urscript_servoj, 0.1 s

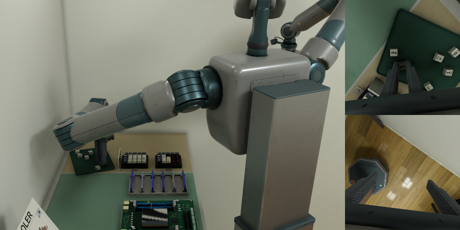R joints -7 134 -12 129 -61 50 -153, 393 -456 322, 0 0 -100, 0 -100 0, 128. L joints 51 46 -62 90 64 -87 151, 610 347 20, 0 0 -100, 91 40 -1, 18. Torso joints 824. Base. Camera -914 805 889, 82 -43 -38, -46 -89 2
servoj([-0.1231, 2.3397, -0.2032, 2.2581, -1.0720, 0.8719, -2.6723]) # right
rq_move(0) # right
servoj([0.8840, 0.8096, -1.0862, 1.5686, 1.1224, -1.5218, 2.6418]) # left
rq_move(220) # left
set_torso([0.824])
set_base([0.000, 0.000, 0.0000])

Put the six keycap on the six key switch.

servoj([0.9067, 0.8255, -1.0831, 1.6104, 1.1385, -1.5486, 2.6085]) # left
rq_move(225) # left
set_base([0.000, 0.000, -0.0001])
